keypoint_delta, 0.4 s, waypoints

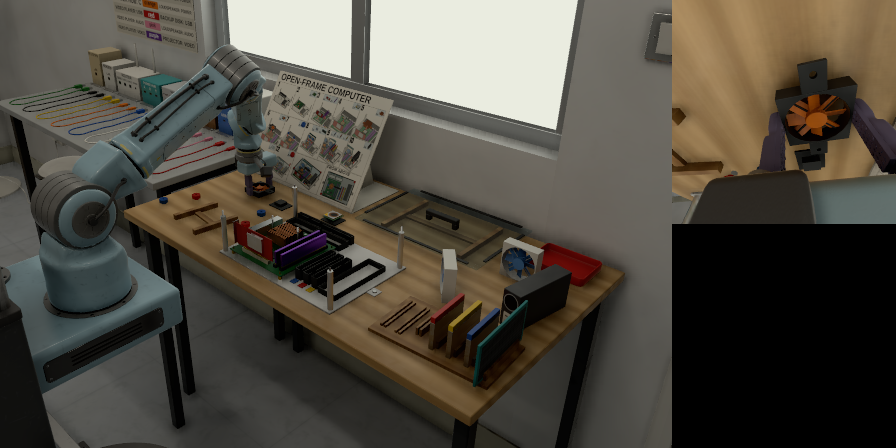R -222 721 1573, 0 100 0, 69 0 72, 56. Base. Camera 742, 0 46 89, 100 0 0

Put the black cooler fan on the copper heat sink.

R508422471507500506495500493 B500500500
